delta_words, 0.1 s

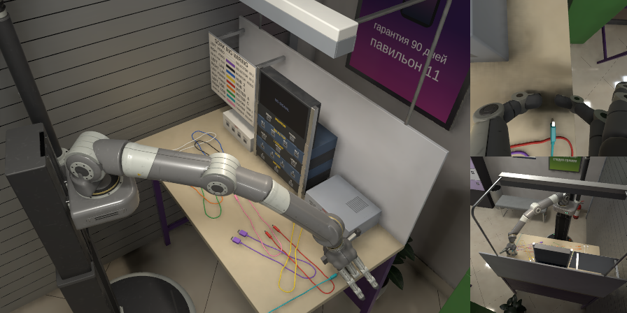R 391 1327 828, 38 92 10, 47 -10 -88, 20, tips 0 -23 157, 30 122 160, 0 20 161, -30 121 160. Camera 1338, 0 69 73, 100 0 0

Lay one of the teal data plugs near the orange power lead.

R up 6 open 1t500500500i500502498m500501500r500503496
